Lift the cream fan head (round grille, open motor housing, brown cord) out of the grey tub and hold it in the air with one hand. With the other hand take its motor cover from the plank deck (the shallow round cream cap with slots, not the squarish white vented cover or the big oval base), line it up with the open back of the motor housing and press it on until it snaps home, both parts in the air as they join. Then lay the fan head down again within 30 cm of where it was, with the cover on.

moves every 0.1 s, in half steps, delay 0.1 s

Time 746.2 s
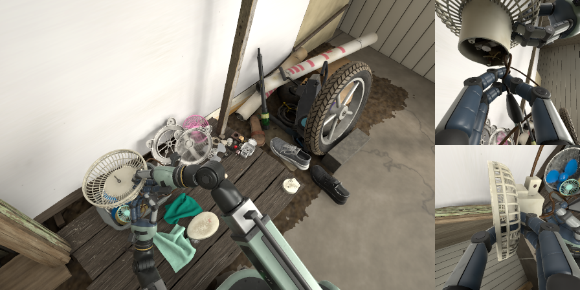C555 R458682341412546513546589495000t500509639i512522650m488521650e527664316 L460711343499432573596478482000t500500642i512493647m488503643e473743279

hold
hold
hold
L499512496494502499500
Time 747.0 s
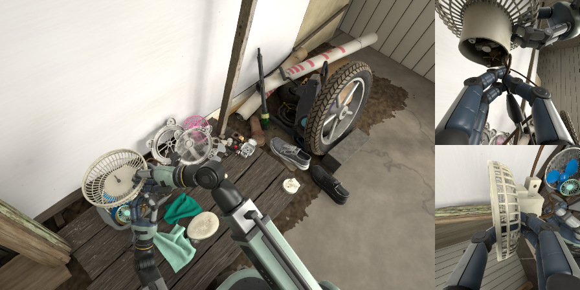C555 R458681341412546513546589495000t500509639i512522650m488520650e527663316 L460710342500435576596478481000t500500642i512493647m488503643e472739275

L495492478476504505500
L495492476481504504500
Rt500517486m500463481 L497492477485502503500
L502490482492502500500
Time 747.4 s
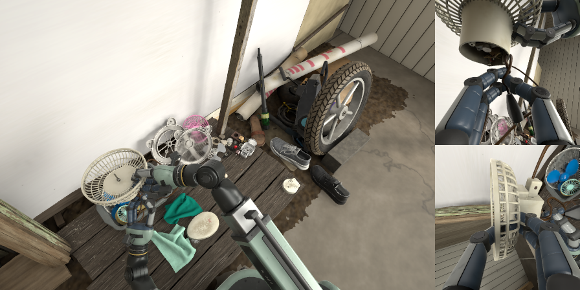C555 R458680341412546513546589495000t500506639i512521650m488518649e527663316 L459709339504447585596478482000t500500642i512494647m488503643e470732268

Rt500519485m500466482 L510488490496502499500
L515488495
L519486498
L520484501
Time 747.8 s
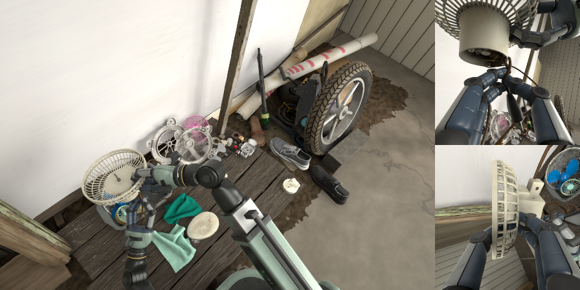C555 R458680341412546513546589495000t500506639i512520649m488517649e527662316 L461708337505450586596477482000t500499642i512494647m488503643e472730266

L519482504
Rt500520485i500463482 L518482510
L515482514
L513484513
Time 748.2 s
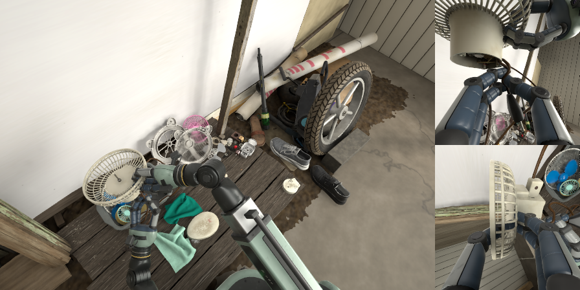C555 R458680341413547513546588495000t500505639i512519649m488517649e527662317 L464705338505450586596477481000t500499641i512494647m488503643e475728267

L510484510
L509486506500500502500
L505490503
hold
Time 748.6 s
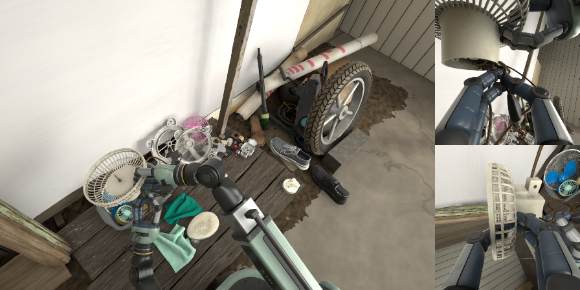C555 R458680341413547514547588495000t500506639i512519649m488518649e527662317 L465704340504450586596477482000t500499641i512493647m488504642e476727267

hold
hold
hold
L502496500
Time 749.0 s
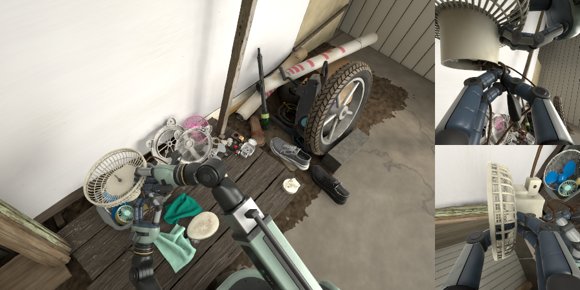C555 R459680341413547514547588495000t500506638i512519649m488518649e527662317 L465704340504450586596477482000t500499641i512493647m488504642e476727267

L502498500
L500502500
L498506500
L498508500
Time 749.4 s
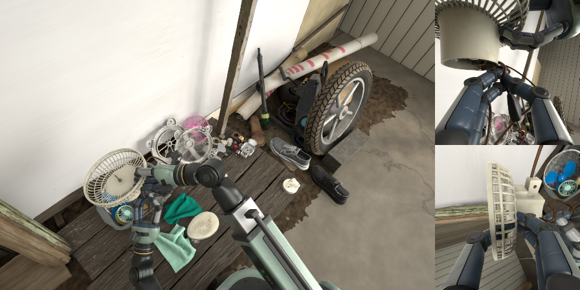C555 R458680341413547513547588495000t500506638i512519649m488518649e527662317 L465704340505450586596477482000t500499641i512493647m488504642e475728268

L500510500
L502512500
L504512499
L507512497
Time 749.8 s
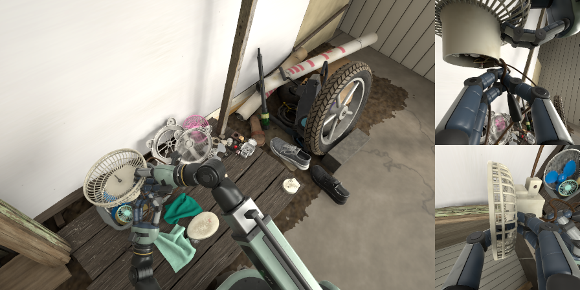C555 R458681341413547513547588495000t500506638i512519649m488518649e527662317 L465707340505450586596477482000t500499641i512494647m488504642e475729268

L509512496
Rt500520485i500464482m500465482 L511512496
L513510497
L513510497
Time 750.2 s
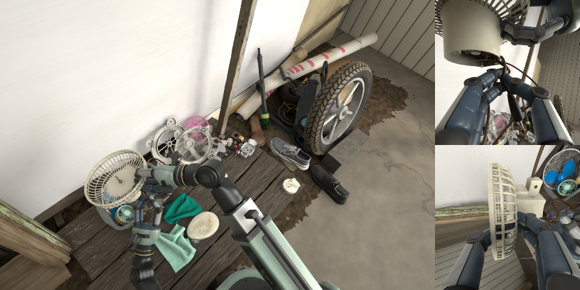C555 R459681341413548513548588495000t500506638i512520649m488519649e527662316 L466708340505449586596477482000t500498641i512493647m488504642e476731267

L513508499
L511508498
hold
hold
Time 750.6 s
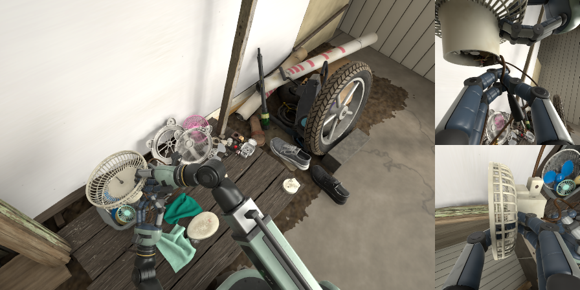C555 R459681341414549513548587495000t500506638i512521650m488520649e527662317 L467709340505449586596477482000t500498641i512493647m488504642e477731267

Rt500518486i500461480m500462480
hold
hold
hold
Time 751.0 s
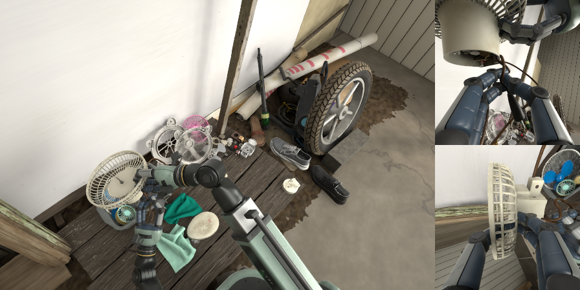C555 R459681341414549513548587495000t500506639i512521649m488519649e527662317 L467709340505450586596477482000t500498641i512493647m488504642e477731267

hold
hold
hold
hold
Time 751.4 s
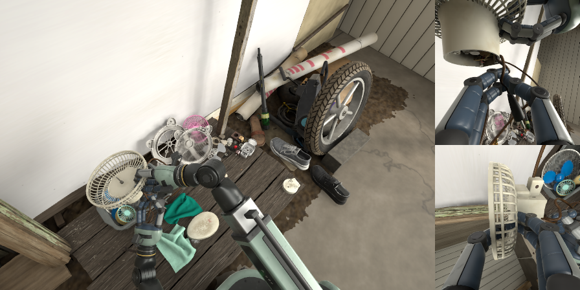C555 R459681341414549513548587495000t500506639i512521649m488519649e527662317 L467709340505450586596477482000t500498641i512493647m488504642e477731267

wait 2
L507508497
L509508498
L511510498
L511512496
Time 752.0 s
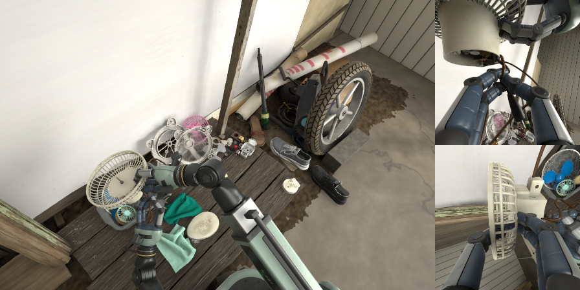C555 R459682341414549513548587495000t500506639i512521649m488519649e527662317 L467709339505449586596477482000t500498641i512493647m488503642e477731267

L513512497
L513514497
L515514497
L515514497t500477482
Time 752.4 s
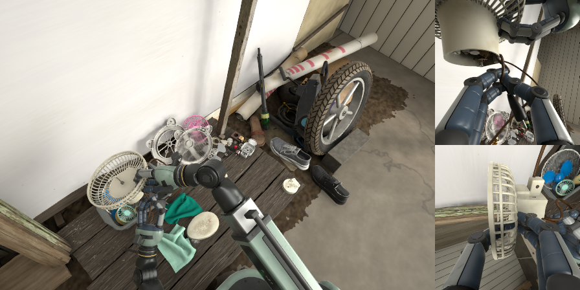C555 R459682341414549513549587495000t500506638i512521649m488520649e527662317 L468709339504449586596477482000t500497641i512493648m488503642e478732267

L515514497
L511516496
hold
hold
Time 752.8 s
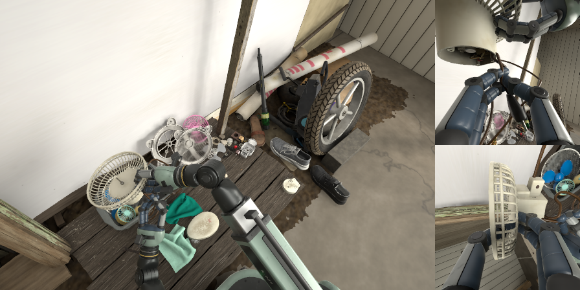C555 R459682341414549513549587495000t500507638i512521649m488520649e527663316 L469710339505449586596478482000t500496640i512494647m488503643e479732267

hold
hold
hold
hold
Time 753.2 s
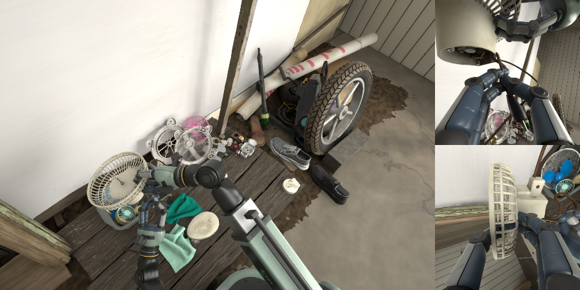C555 R459682341414549513549587495000t500507638i512522649m488520649e527663316 L469710339505449586596478481000t500496640i512494647m488503643e478732267

hold
hold
hold
hold
